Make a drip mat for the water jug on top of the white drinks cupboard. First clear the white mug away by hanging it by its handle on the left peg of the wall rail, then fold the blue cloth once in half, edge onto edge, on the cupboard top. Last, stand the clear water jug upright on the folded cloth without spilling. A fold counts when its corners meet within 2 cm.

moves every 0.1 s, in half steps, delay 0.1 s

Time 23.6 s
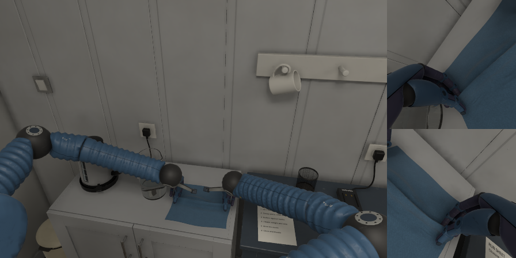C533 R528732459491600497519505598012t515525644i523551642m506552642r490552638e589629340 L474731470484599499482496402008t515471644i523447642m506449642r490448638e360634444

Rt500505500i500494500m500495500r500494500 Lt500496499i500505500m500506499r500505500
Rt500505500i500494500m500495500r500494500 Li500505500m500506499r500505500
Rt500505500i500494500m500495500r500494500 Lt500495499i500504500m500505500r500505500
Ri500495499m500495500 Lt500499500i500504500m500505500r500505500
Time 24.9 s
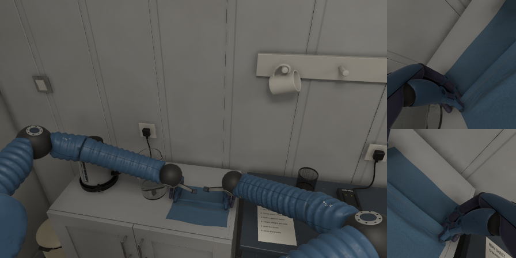C533 R528732459491600497519505598000t513531644i522544643m506544642r490542638e589629340 L474732470484599499482496402000t514466644i522453642m506454643r490458638e361634444

R499498497
R499490494m500491495 L496490495
R498480489 L497480491
R496464483i495482490 L495462482
R495446475 L494446477
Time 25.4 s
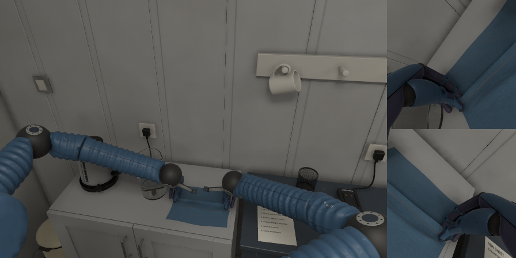C533 R528730458491600497519505598000t514532644i523544643m507544642r490542638e589629339 L474730469484599499482496402000t514466644i523453642m506454643r490458638e360633444

R493430470 L492432471
R494424465t503532494e510478466 L492426464
R495422463e511474462 L493424462
R496424462e509480463 L495422463
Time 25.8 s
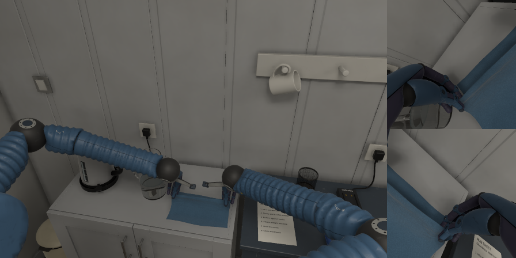C533 R527718452491600498519504598000t514532644i524544643m507545642r490542638e592625331 L473718463484599499482496402000t514466644i523453642m506454643r490458638e358626444

R496434466t503533495m499490495e507484467 L496434466
R496440473 L496438473
R497460479 L494464480
R496466488 L498466489
